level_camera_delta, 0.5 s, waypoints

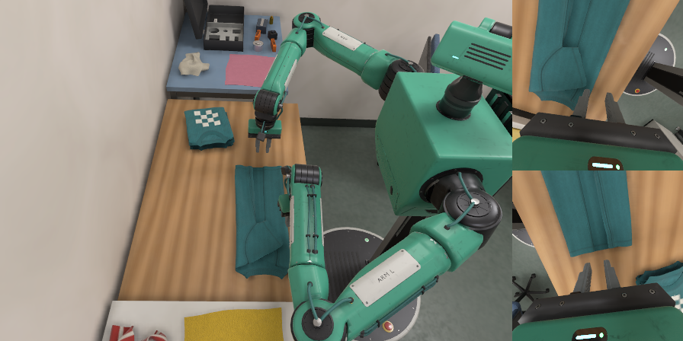R 69 888 862, 0 100 -1, -100 0 -1, 24. L 163 891 560, 0 100 -1, 97 0 24, 30. Base. Camera 999, 4 76 65, 100 -5 0

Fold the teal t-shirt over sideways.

R497501500500503500503 L503496505500496500500 B500500500
